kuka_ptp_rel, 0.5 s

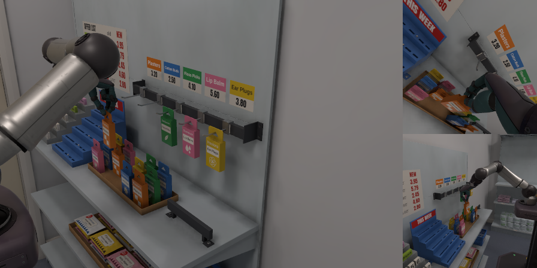R joints -4 56 80 86 -95 94 81, 504 327 251, 3 -26 -97, 100 0 3, 0, tips 15 41 125, 23 54 125, 7 54 125, -10 41 59, -21 40 53. Torso joints 679. Base. Camera -1 -759 642, 60 71 -37, 77 -64 1

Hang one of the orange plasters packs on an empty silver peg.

PTP_REL {A1 -7.24, A2 1.96, A3 -2.64, A4 -16.22, A5 -1.88, A6 0.05, A7 -9.98}
SET_ring({ring_x -1.0, ring_y 0.7, ring_z -1.4})
SET_torso({t1 1.0})
